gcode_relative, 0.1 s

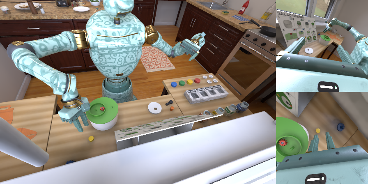R 638 -266 935, 35 7 -93, 75 -62 24, 25. L 394 338 1084, 48 -87 -7, -86 -49 14, 110. Camera 934 -152 1459, -61 26 -75, 31 95 8

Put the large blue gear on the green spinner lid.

T1 G91 G1 X13.2 Y-12.9 Z-3.1 A2.3 B-2.4 C-3.8 S36.0
